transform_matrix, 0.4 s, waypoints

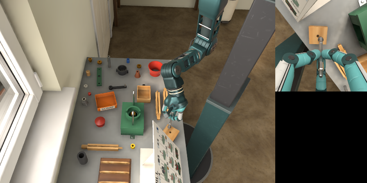R 34 199 172, 0 1 -100, 91 -43 0, 4, tips 0 -10 152, 8 5 152, -9 5 152. Base. Camera -158 759 1042, 36 -52 -78, -80 -60 3
matrix: 0.425 0.905 0.003 0.034 0.905 -0.425 0.005 0.199 0.006 0.000 -1.000 0.172; gripper: 0.004; thumb: 0.000 -0.010 0.152; index: 0.008 0.005 0.152; middle: -0.009 0.005 0.152
base: 0.000 0.000 0.000

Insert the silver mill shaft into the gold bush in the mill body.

matrix: 0.773 0.634 0.005 0.095 0.634 -0.773 -0.001 0.215 0.004 0.004 -1.000 0.201; gripper: 0.001; thumb: 0.000 0.004 0.143; index: -0.010 -0.006 0.139; middle: 0.010 -0.005 0.139
